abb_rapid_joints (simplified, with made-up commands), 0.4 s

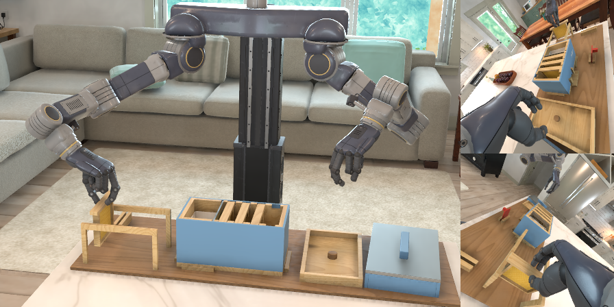R joints 40 73 -63 36 101 -96 -96, 575 -295 158, 0 11 -99, -1 99 11, 15, tips 15 31 124, 24 61 125, 6 61 125, -10 40 59, -21 40 54. L joints 76 59 -65 102 80 -85 -29, 449 296 214, 0 0 -100, -71 70 0, 32, tips 15 -23 124, 24 -70 125, 7 -71 125, -10 -40 66, -22 -39 60. Torso joints 734. Base. Camera 2057 288 792, -94 -17 -31, -18 98 1
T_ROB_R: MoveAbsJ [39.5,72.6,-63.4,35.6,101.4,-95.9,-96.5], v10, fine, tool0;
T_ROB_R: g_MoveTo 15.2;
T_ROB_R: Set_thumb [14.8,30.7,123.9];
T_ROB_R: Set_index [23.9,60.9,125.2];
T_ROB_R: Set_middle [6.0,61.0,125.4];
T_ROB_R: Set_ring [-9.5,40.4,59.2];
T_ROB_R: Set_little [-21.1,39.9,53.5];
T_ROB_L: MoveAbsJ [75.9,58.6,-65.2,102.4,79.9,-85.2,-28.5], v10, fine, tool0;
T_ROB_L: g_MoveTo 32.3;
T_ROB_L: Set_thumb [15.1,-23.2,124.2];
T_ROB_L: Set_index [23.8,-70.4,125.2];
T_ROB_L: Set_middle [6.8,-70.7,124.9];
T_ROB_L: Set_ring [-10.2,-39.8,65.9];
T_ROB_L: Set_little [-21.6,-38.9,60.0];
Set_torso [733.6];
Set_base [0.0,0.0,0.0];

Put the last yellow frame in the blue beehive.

T_ROB_R: MoveAbsJ [39.6,78.1,-61.8,46.0,105.1,-97.6,-82.9], v300, fine, tool0;
T_ROB_R: g_MoveTo 0.2;
T_ROB_R: Set_thumb [15.9,44.3,119.5];
T_ROB_R: Set_index [22.8,54.0,122.9];
T_ROB_R: Set_middle [5.5,54.2,123.1];
T_ROB_R: Set_ring [-10.5,42.1,56.5];
T_ROB_R: Set_little [-21.3,41.3,51.3];
T_ROB_L: Set_thumb [15.3,-23.4,124.2];
T_ROB_L: Set_index [23.8,-70.6,124.9];
T_ROB_L: Set_middle [6.8,-70.8,124.9];
T_ROB_L: Set_ring [-10.3,-39.9,65.7];
T_ROB_L: Set_little [-21.3,-38.9,60.2];
Set_base [0.1,0.1,0.0];
